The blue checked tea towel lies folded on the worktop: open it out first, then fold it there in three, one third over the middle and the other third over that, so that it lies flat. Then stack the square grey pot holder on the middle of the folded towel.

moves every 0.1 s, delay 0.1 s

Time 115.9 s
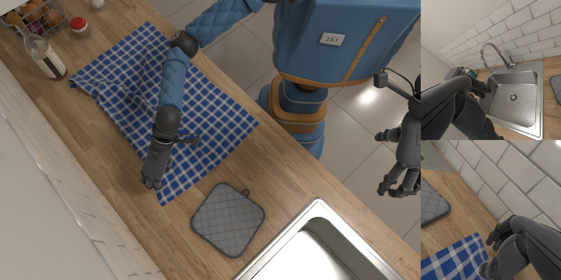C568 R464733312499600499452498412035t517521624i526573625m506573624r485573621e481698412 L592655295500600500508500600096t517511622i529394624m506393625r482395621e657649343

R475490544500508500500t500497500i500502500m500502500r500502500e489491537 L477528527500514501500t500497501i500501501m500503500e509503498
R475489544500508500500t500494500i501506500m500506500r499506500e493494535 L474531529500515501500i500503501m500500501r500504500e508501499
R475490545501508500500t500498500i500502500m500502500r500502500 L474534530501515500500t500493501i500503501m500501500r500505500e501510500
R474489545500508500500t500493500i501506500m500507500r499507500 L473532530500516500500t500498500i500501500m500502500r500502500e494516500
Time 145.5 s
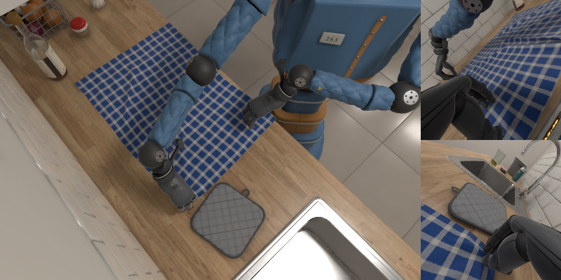C568 R483746296502600498562497422002t516536624i524554625m506556626r487551621e496696383 L543741367499600500591501541044t517483623i526423625m506423625r485423621e642695359

Rt500501499i499494499 L501512501
Rt502515495i499493497m500494497 L501506500
Rt504531487i499485492m500490495 L501501501
Rt507543477i498479488m500486493
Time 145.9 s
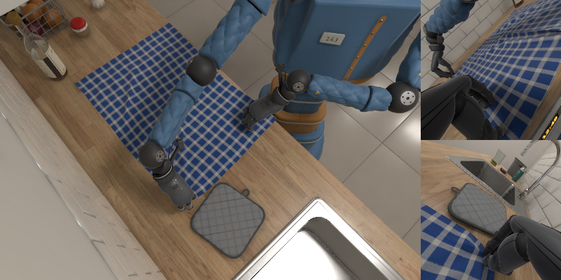C568 R483746296502600498562497422000t516537624i524551625m506554625r487548621e496696383 L543746367499600500591501541044t516484623i526424625m506423625r485423621e643698361

Rt507542477i498477488 Li500499500
hold
Lt501499501
Ri498476487
Rm500485493
Rt508539477 Lt501500500
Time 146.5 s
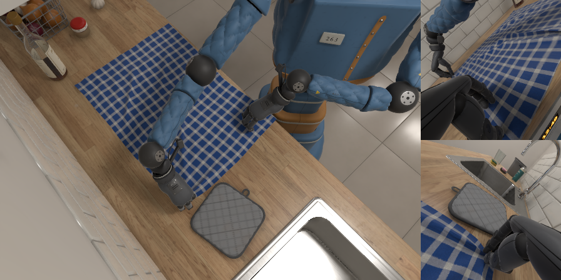C568 R483746296502600498562497422000t515540623i524552625m506554625r487548621e496696383 L543746367499600500591501541044t516483624i526423625m506423625r485423621e643698361

R501501502t508538478i498477488m500486493
R501498502t505527487i499486492m500492495r500504500
R501494502t503509497i500497498m500498498r499507500
R501491502t502492500i501509500m500507499r499514500
R501490501t502495501i500504500m500502500r499506500
R501492501t502489501i501509500m500507500r499508500
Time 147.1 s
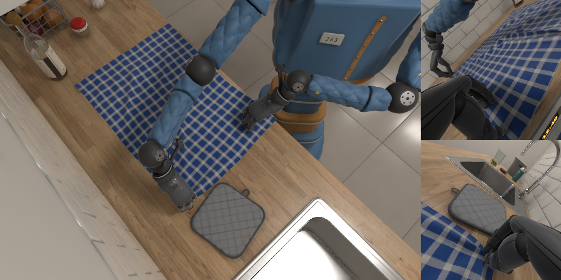C568 R483744296502600498562498422000t516540623i524555625m506556624r487555621e496696383 L543746367499600500591501541044t517484624i526423625m506423625r485423621e643698361

R501493501t500495500i500504500m500503500r500503500
R501495502t500492500i501508500m500507500r499508500
R501496502t499489500i501511500m500511500r499511500
Rt500485500i501515500m500515500r499514500
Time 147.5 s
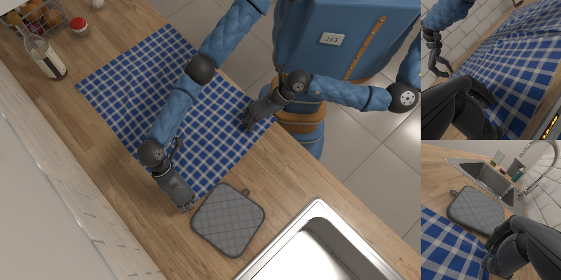C568 R483742296502600498562497422016t517531623i525563625m506563624r486563621e495696384 L543746367499600500591501541044t517484624i526423625m506423625r485423621e643698361

R502498501r499511500
Rm500506500 Lt501499499
hold
hold
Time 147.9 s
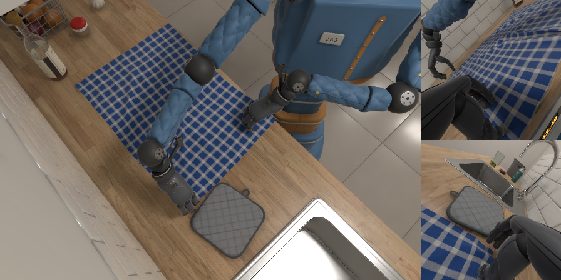C568 R483742296502600498562497422044t517516623i526577625m506577624r485577621e495696384 L543746367499600500591501541044t517484624i526423625m506423625r485423621e643698361

Lt501500500
Rt500499500m500501500r500501500
R502503501500499500500
R504508500500497500500 Lt500500501
R504509500500497500500
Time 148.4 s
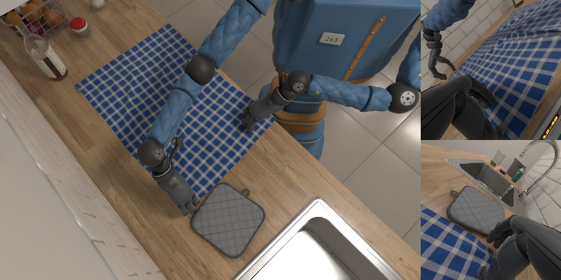C568 R483743296502600498563497422046t517515623i526578625m506578625r485579621e495696383 L543746367499600500591501541044t517483623i526423625m506423624r485423621e643698361

R502507500 Li500501500
R501504501
R501502502 Lt500501500
Li500499500
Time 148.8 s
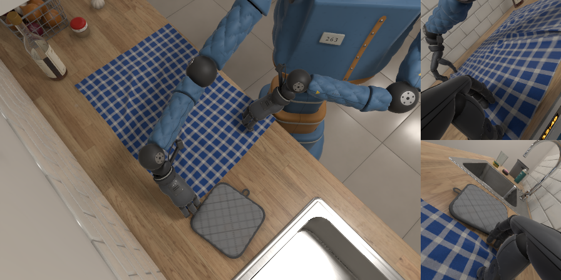C568 R484746296502600498565497424047t517515623i526578625m506579625r485579621e497695381 L543746367499600500591501541043t517482624i526423625m506423625r485423621e643698361

Rr500496500 Lt500502500
Rt500507500i500496500m500498500r501494500
Rt499501500i500499500m500499500r500499500
Rt500506500i500497500m500498500r500498500
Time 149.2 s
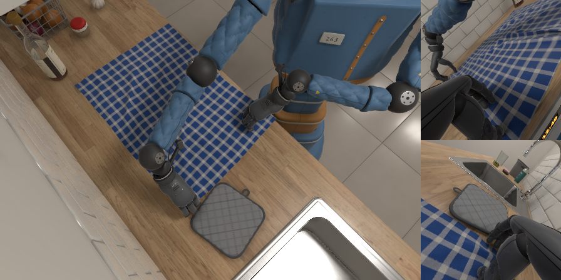C568 R484746296501600498565498424044t517516623i526576625m506578624r485575621e497695381 L543746367499600500591501541043t517483623i526423625m506423625r485423621e643698361

Rt501516498i499492499m500495499r500497500
Rt500501500i500499500m500499500r500499500 Lt500502500
Rt500509499i500495500m500497500r500495500
Rt499497501i500501501r500500499
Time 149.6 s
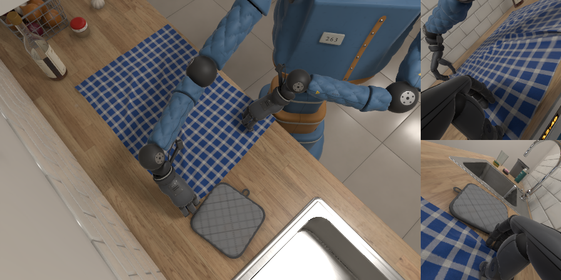C568 R484746296501600498565498424033t517524623i526572624m506575624r485573621e497695381 L543746367499600500591501541044t517483623i526423625m506423625r485423621e643698361

Rt500502500i500498500m500499500r500496500
Rt500508499i500495499m500498500r500496500 Li500501500
Rt501514497i499491498m500496499
Rt502521494i499488497m500493498r500497500
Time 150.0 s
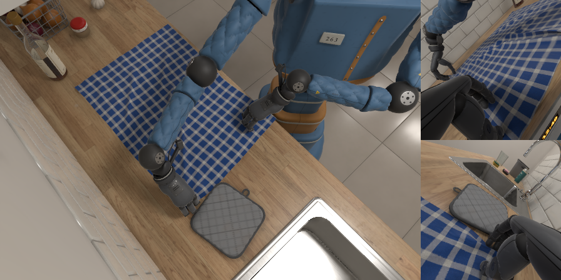C568 R484746296502600498565498424026t517528622i525568624m506572624r486568621e497695381 L543746367499600500591501541044t517483623i526423625m506423625r485423621e643698361

Rt503525491i499486496m500491498r500497500
Rt502519492i499488496m500492498r500497500 Lt499502501
Rt501510497i499492498m500495500r500496500
Rt501506498i499493498r500496500
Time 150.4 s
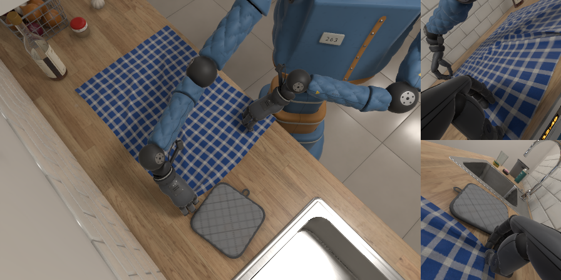C568 R484746296502600498565497424000t518545618i525559622m506563622r486565621e497695381 L543746367499600500591501541044t517484624i526423625m506423625r485423621e643698361

Rt501507498i499492498m500497500r500496500
Rt501508497i499491497m500496499r500496500
Rt502514494i499487496m500494498
Rt502516492i499486495m500493498r500498500 Lt500501500
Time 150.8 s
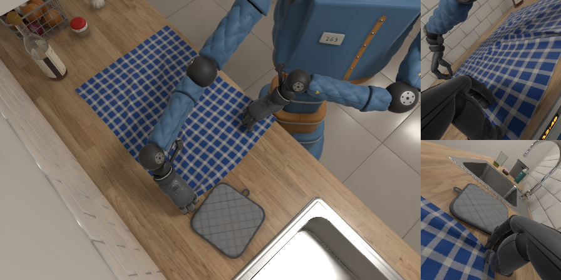C568 R484746296502600498565497424000t518545619i525559623m506562623r486559621e497695381 L543746367499600500591501541044t516484624i526424625m506423625r485423621e643698361

Rt503523487i498481492m500491497
Rt504525486i498480492m500491497r500499500
Rm500491497r500498500
Rt504526486i498479491m500491497r500498500 Lt501501499
Rt504526485m500490496r500498500
Rt504527485i498478490r500498500
Rm500489496r500498500 Li500499500
Ri498477490
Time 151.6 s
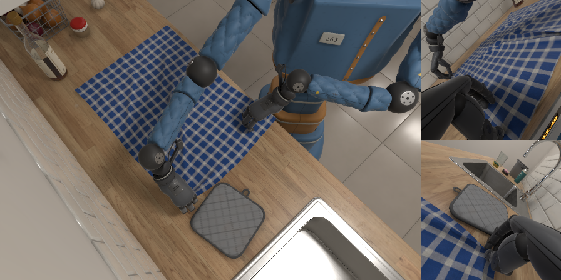C568 R484746296502600498565497424000t518546619i525558624m506559624r487555621e497695381 L543746367499600500591501541044t517484623i526424625m506423624r485423621e643698361

Rt505527484m500489495r500499500
R501497501499501501500r500499500 L502500499
R500493501499502502500i498476489m500489495r500499500 L503500496t500500501
R499489500t505528483 L506500491
R498487500500501500500r500499500 L508500486
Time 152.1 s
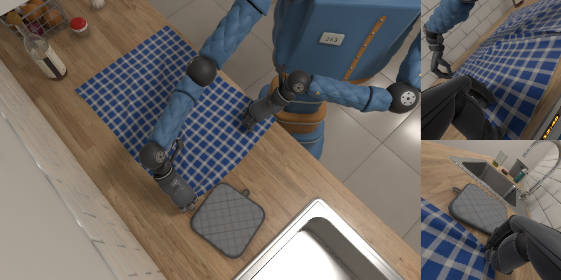C568 R483745296501600497564497423000t518546620i524558624m506559624r487554621e496696383 L543746366499600500591501541045t517484623i526423625m506423624r485423621e643698360

R499487500500501500500m500489495 L509500483
R499487500501501500500 L510501481
R498487501501501500500 L510501482
R497487502501501499500 L509501483t499500500
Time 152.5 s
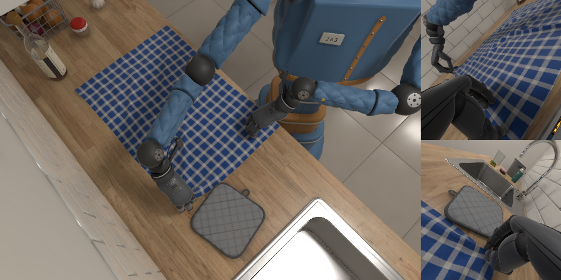C568 R482740295501600498563498422000t517546620i524558625m506558624r487553621e495694382 L546746359499600500591501541044t517484624i526423625m506423625r485423621e647697358

R493483505500502499500 L508501487
R489477509500504500500 L506500491
R485474513500506500500 L504492495
R484474515500506500500 L503480499t499500500
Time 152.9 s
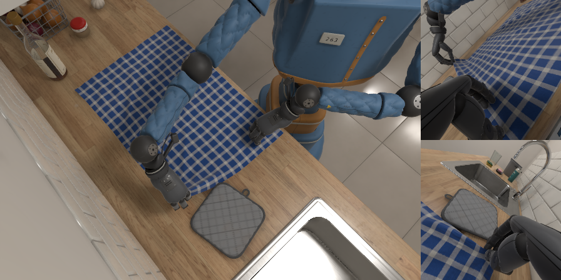C568 R479733297501600498560498420000t517546620i524558625m506558624r487553621e492692384 L548746353499600500591501541044t517484624i526423625m506423625r485423621e649696357

R481474517500506500500 L502465500e501482490
R480476520500506500500 L503455498t500501500i500499500m500498500r500499500e500476487
R476477524500507500500 L508452492500496500500t500502500i500498500m500497500r500497500e503466483
R471479530500507500500 L514454485500491500500i500499500m500499500r500499500e508461481
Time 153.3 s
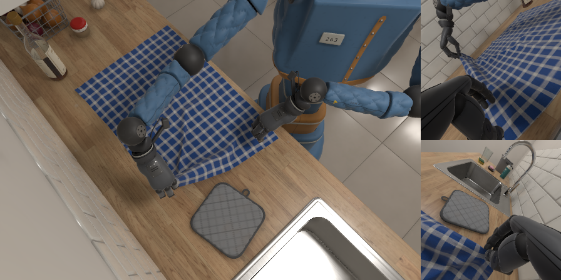C568 R470723304501600498552498414000t517546620i524558625m506558624r487553621e486691390 L549733352499600500591501541045t516484624i526423625m506423625r485423621e650690353

R468480535500508500500 L519457478500487500500t500505500i500495500m500495500r500495500e513459482
R467484537500508500500 L523462474500485500500t500502500i500499500m500499500r500499500e515462485
R466489538500508500500 L524464472500484500500t500506500i501494500m500494500r499494500e516469489
R466496539500509500500 L525464471500484500500t500501500i500499500m500499500r500499500
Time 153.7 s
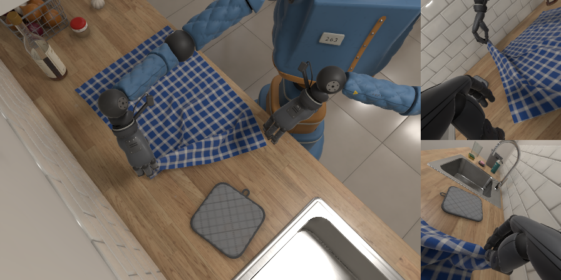C568 R456715318501600498541498409000t517546620i524558625m506558624r487553621e479689402 L556715343499600499582502557052t516487624i527419625m506419625r484419621e655673345

R467502539501509500500 L524464471500484500500t501506500i501494500m500494500r499494500
R467507539501509500500 L524464472500484500500t501502500i500499500m500499500r500499500
R468513539500508500500 L524465472500484500500t500507500i501494500m500494500r499494500
R471517538500508501500 L525464471500484499500t500502500i500498500m500498500r500498500
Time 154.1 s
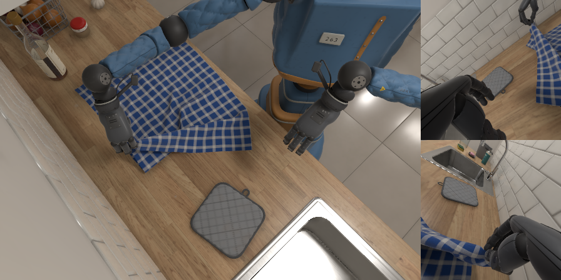C568 R441716334501600498529498404000t517546620i524558625m506558624r487553621e475688416 L566699330498600499566502575061t517492624i527415625m506414625r484414621e662664342

R475519533500507501500 L525464472500484499500t500507500i501493500m500493500r499493500
R480520526500506500500 L525464472499484500500t500502500i500498500m500498500r500498500e507477499
R484521522501504500500 L524465471499484500500t500507500i501493500m500493500r499493500e507476500
R485522521501504501500 L525464471500484500500t500504500i500497500m500497500r500497500
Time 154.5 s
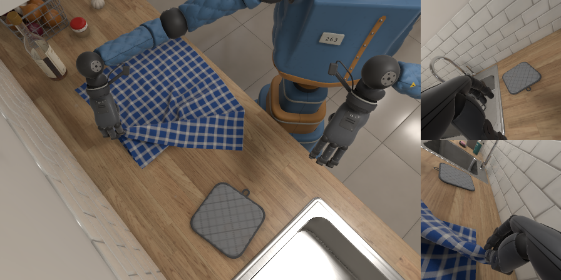C568 R429725348501600498518497402000t517546620i524558625m506558624r487553621e475691424 L577684317499600499546501589072t517498624i528409625m506409625r483409621e666655341

R486524520500504501500 L524465472500484500500t500507500i501493500m500493500r499493500
R487525519500503500500 L524465472499484500500t500504500i500497500m500497500r500497500
R489521516500503500500 L523466474500485499500t500507499i501493500m500492500r499493500
R492516512 L521469477500487499500t500502500i500497500m500497500r500497500
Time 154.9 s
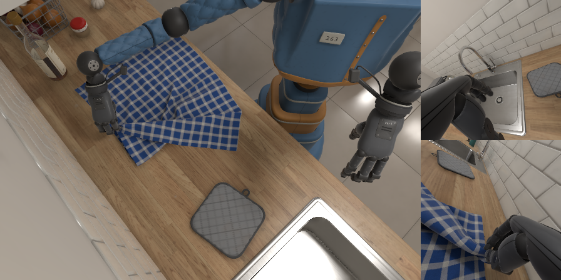C568 R422736357501600498513498401000t517546620i524558625m506558624r487553621e476692427 L587669304499600498523502597086t516505624i528402625m506403625r483402621e668645342

R496509507501501501500 L516477483499490500500t500506499i501494499m500493500r499493500
L511485489499494500500t501505499i500496499m500494500r499494500
L506492495500497500500
L503496499t500502499
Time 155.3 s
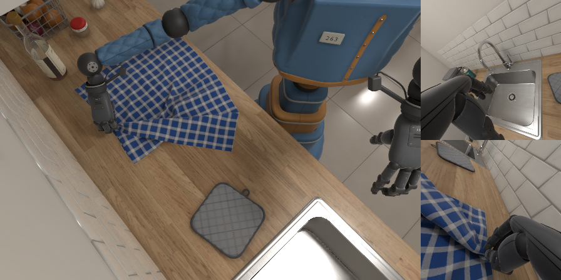C568 R419741359500600499511499401000t517546620i524558625m506558624r487553621e476693426 L594659296500600499508501600096t517511623i529395624m506395625r482394621e667639343

Li500499500
hold
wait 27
Rt503520489i499482492m500492496r500502500
Rt501502499i500494497m500498499r499506500
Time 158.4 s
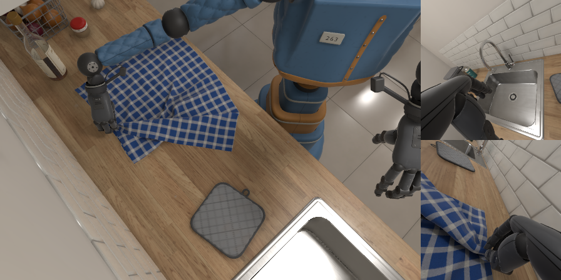C568 R419741359500600499511499401000t517546620i524558625m506558624r487553621e476693426 L594659295500600499507501600096t517513622i529395624m506393625r482393621e667639343

Rt500487504i500503500m500503501r499509500
Rt500484504i500504500m500504501r499508500
Rt500483504i500505501m500505501
R502498502t499493501i500503500m500502500
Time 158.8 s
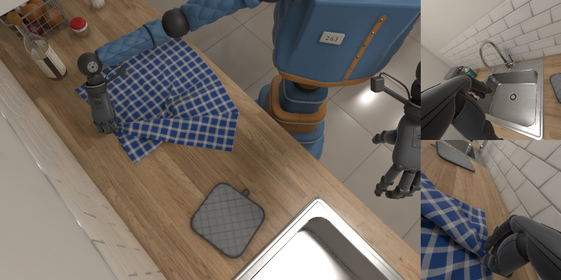C568 R419741359500600499511499401011t517534623i525561624m506561625r486562621e476693426 L594659295500600499507501600096t517513622i529395624m506393625r482393621e667639343

Rt500499500
Rt500501500i500501500m500501500r500501500
Rt500494500i501507500m500507500r499507500
Rm500507500
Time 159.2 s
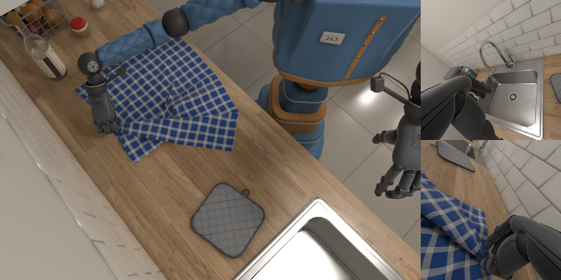C568 R419741360500600499511499401017t517530624i525564625m506563625r486564621e476693427 L594659295500600499507501600096t517513622i529395624m506393625r482393621e667639343

hold
hold
hold
R501497501t500499500i500501500m500501500r500501500
R501487501t500498500
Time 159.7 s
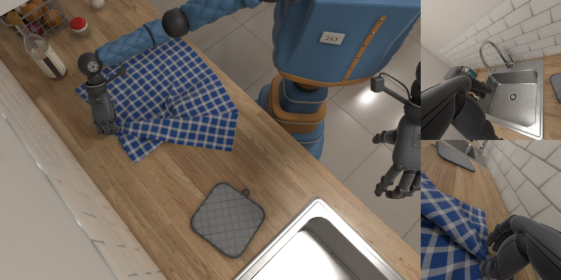C568 R419741360500600499511499401029t517524624i526570624m506570625r485570621e476693427 L594659295500600499507501600096t517513622i529395624m506393625r482393621e667639343

R503475501i500502500m500502500r500502500
R511465499500499500500t500497500i500503500m500503500r500503500
R521461497499498500500t500498500i500502500m500502500r500502500
R535470494500496500500t500497500i500502500m500502500r500502500
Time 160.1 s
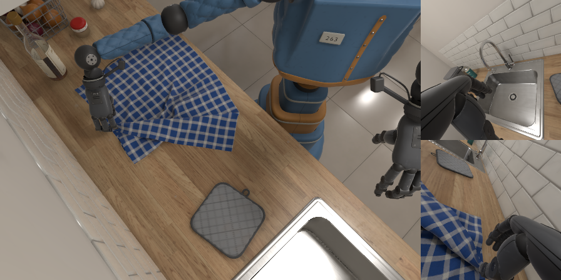C568 R422730359500600499512499401034t517522624i526572624m506572625r485573621e475692429 L594659295500600499507501600096t517513622i529395624m506393625r482393621e667639343

R547485491500494499500t500498500
R553493489500493499500t500498500i500502500m500502500r500502500
R554494489500493500500
R554495489500493500500t500498500i500502500m500502500r500502500 L501499502
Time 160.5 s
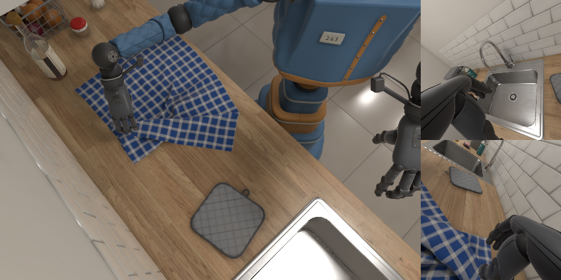C568 R442724354500600499521499402039t517519624i526574625m506574625r485575621e478697435 L594659295500600499507501600096t517513622i529395624m506393625r482393621e667639343

R554497490500493499500
R554500490499493499500t500498500i500502500m500502500r500502500
R554503491499492499500
R553506492500492499500
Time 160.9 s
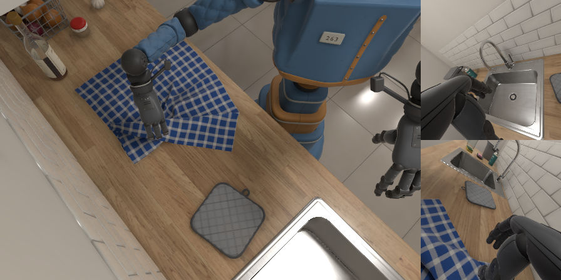C568 R465724350500600498531498405043t517517624i526576625m506577625r485577621e483703437 L594659295500600499507501600096t517513622i529395624m506393625r482393621e667639343

R553508492500493499500e510514496
R552511493500493500500e511515496
R552513493500493500500
R552513493499493499500
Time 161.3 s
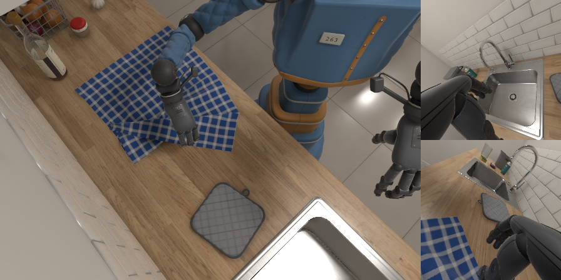C568 R488728346500600499541499409043t516517624i526577625m506577625r485577621e487709436 L594659295500600499507501600096t517513622i529395624m506393625r482393621e667639343

R551514494499493499500
R549513494500493500500
R546512495500493500500
R536509496500495499500e512510491
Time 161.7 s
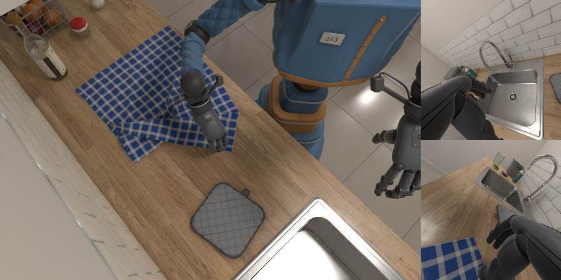C568 R509735343500600499550499414043t516517624i526577625m506577625r485577621e492714434 L594659295500600499507501600096t517513622i529395624m506393625r482393621e667639343

R524505498499497499500
R512502500499498500500
R504500501
hold
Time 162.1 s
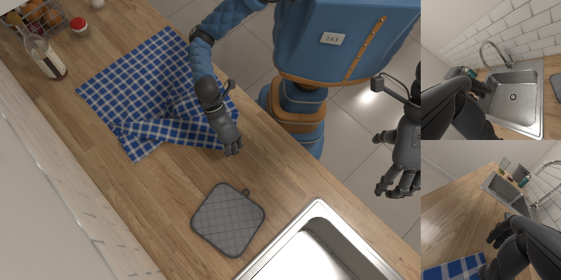C568 R518738342501600498554498416043t516517624i526577625m506577625r485577621e496717432 L594659295500600499507501600096t517513622i529395624m506393625r482393621e667639343

hold
hold
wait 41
R500506502
R500513502
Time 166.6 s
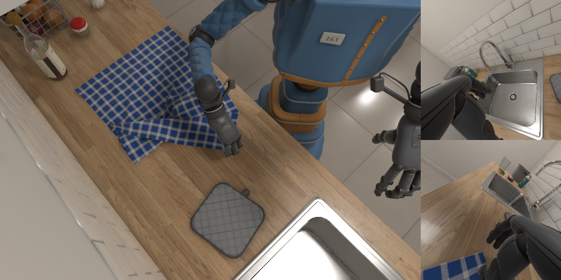C568 R518738341501600498554498416043t516517624i526577625m506577625r485577621e496717432 L594659295500600499507501600096t517513622i529395624m506393625r482393621e667639343

R500515502
R500513502
R501511502499499500500
R501508501
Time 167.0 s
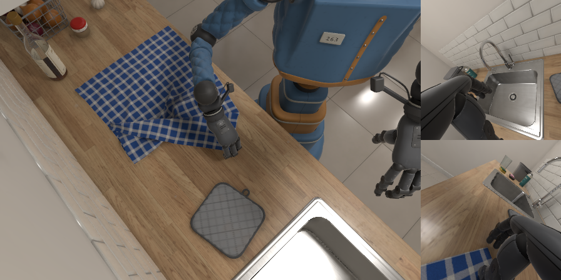C568 R517744342501600498554498416043t516517624i526577625m506577625r485577621e497718434 L594659295500600499507501600096t517513622i529395624m506393625r482393621e667639343

R501504501
Rt500503500i500497500m500497500r500497500
Rt500505500i500498500m500498500r501494500
Rt501513498i500494499m500496499
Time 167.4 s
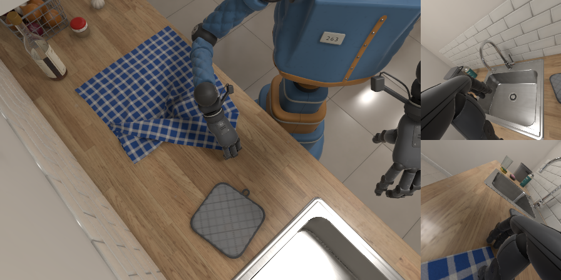C568 R517746342501600498555498417043t517517624i526576625m506576625r485577621e498718435 L594659295500600499507501600096t517513622i529395624m506393625r482393621e667639343

R501502501500500499500t500504500i500499500m500499500r500498500
Rt501510498i500495499m500496499r500496500
Rt500498501i500501501m500500501r500499500
Rt501508499i500495500m500497500r500497500
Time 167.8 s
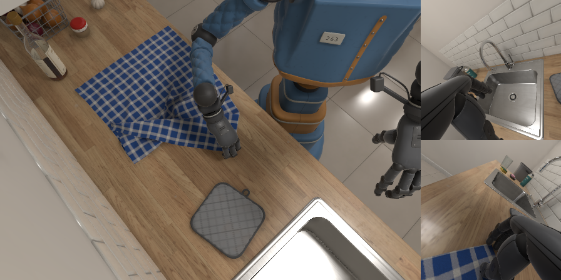C568 R517746342501600498555498417032t517524623i526572624m506573624r485571621e498718435 L594659295500600499507501600096t517513622i529395624m506393625r482393621e666639343

Rt502517496i499490498m500494498r500498500
Rt503526492i499485496m500491497r500497500
Rt502523492i499486496m500491498r500496500
Rt501509497i499493499r500495500
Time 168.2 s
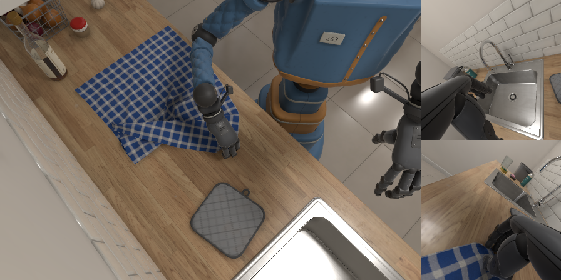C568 R517747342502600498555498417007t518541619i525562622m506567623r486568621e498718435 L594659295500600499507501600096t517513622i529395624m506393625r482393621e667639343

Rt500499501i500498500r500495500
Rt500499502i500497500m500499501r500495500
Rt500496502i500499500r500496500
Rt500503499i500495499m500498500r500497500
